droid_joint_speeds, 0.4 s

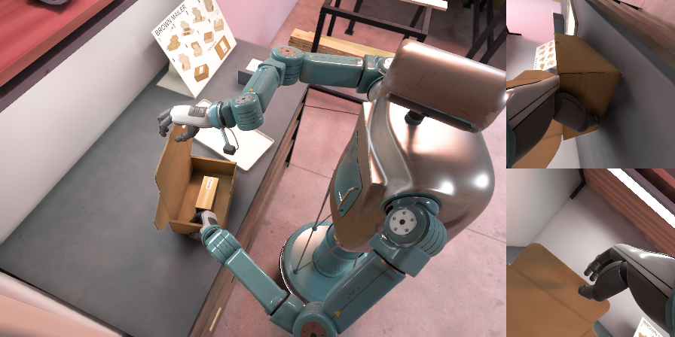R joints 97 4 -77 83 21 -86 75, 637 37 313, 53 -2 -84, 84 -2 53, 22, tips 15 29 125, 21 66 125, 4 65 125. L joints 46 41 -49 94 65 -43 -69, 581 173 22, 65 3 -76, -3 100 2, 4, tips 13 -33 124, 19 -51 125, 4 -52 125. Torso joints 317. Base. Camera 397 540 957, 2 -56 -83, -99 -12 5

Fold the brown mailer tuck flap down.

[-0.07, 0.01, -0.04, 0.00, -0.08, 0.04, 0.04, 0.95, 0.000, 0.014, 0.000, 0.000, -0.015, 0.000, 0.000, -0.018, 0.000, 0.00, 0.00, 0.00, 0.00, 0.00, 0.00, 0.00, 1.00, 0.000, 0.000, 0.000, 0.000, 0.000, 0.000, 0.000, 0.000, 0.000, 0.000, 0.000, 0.000, 0.000]
